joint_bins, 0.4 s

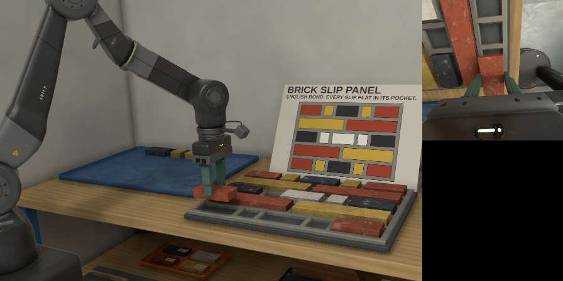R joints 35 36 87 0 57 -125, 422 -337 75, 0 0 -100, -100 0 0, 50. Torso joints 429. Base. Camera -540 -918 440, 83 51 -22, 51 -86 -6

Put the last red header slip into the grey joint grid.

131 131 128 128 126 125 92 128 128 128 128
